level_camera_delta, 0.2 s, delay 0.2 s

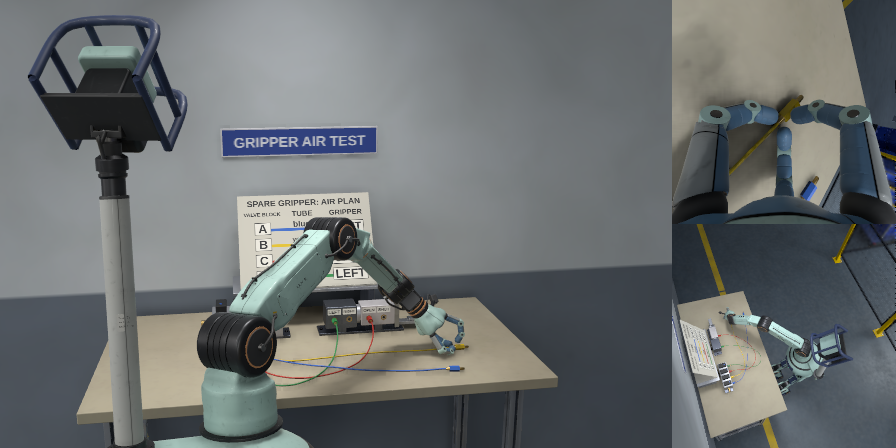R 335 794 1794, 68 73 7, 46 -34 -82, 18, tips 0 -16 133, 15 8 133, -15 9 133. Base. Camera 804, 0 24 97, 100 0 0

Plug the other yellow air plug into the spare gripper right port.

R500504500500500500485t500507500i493496500m507496500 B500500500
